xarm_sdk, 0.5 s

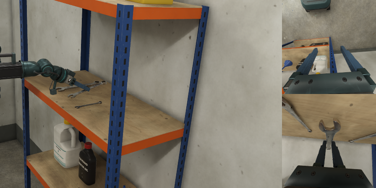R 954 -230 1152, 86 0 -51, 0 100 -1, 17. L 651 170 1036, 0 0 -100, 0 100 0, 80. Camera 169 -1562 1702, 61 72 -34, 78 -62 9
right.set_servo_cartesian([954.3, -229.5, 1151.9, -178.9, 59.2, -178.8])
right.set_gripper_position(183)
left.set_servo_cartesian([651.5, 170.1, 1035.9, 179.9, 0.0, -179.9])
left.set_gripper_position(850)

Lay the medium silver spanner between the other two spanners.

right.set_servo_cartesian([955.3, -190.4, 1115.2, -179.4, 48.5, -179.5])
right.set_gripper_position(4)
left.set_servo_cartesian([651.5, 170.2, 1035.6, 179.9, 0.0, -179.9])
